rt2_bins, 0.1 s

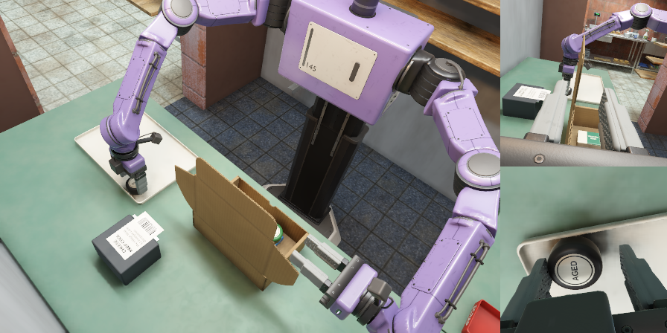R 613 -294 32, 0 0 -100, -8 -100 0, 75. L 611 231 293, -7 -100 0, -100 7 0, 35. Base. Camera 943 289 886, -54 -33 -77, -62 78 10

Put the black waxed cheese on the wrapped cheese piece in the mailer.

0 128 128 125 128 128 128 52 128 128 128 128 128 128 159 128 128 128
